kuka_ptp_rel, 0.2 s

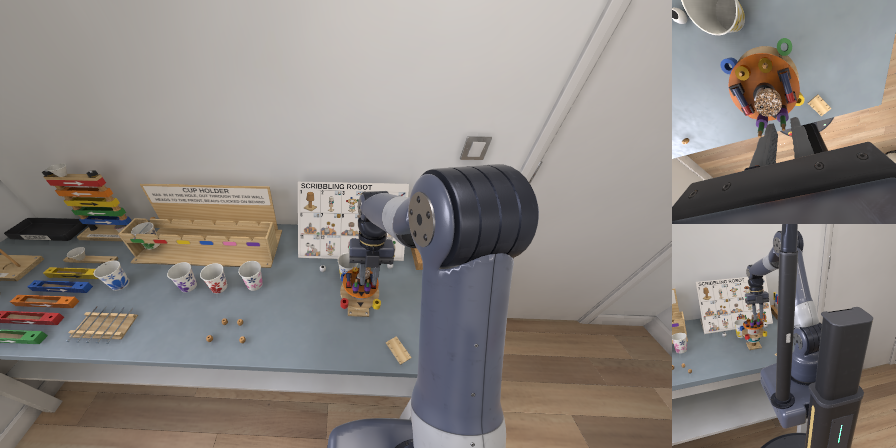R joints -11 34 85 2 72 9, 467 87 956, -19 0 -98, 1 -100 0, 22. Torso joints 493. Base. Camera 26 158 1528, 76 3 -65, 5 -100 0

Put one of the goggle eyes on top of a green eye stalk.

PTP_REL {A1 0.53, A2 -1.09, A3 -2.58, A4 -0.14, A5 3.69, A6 -0.35}
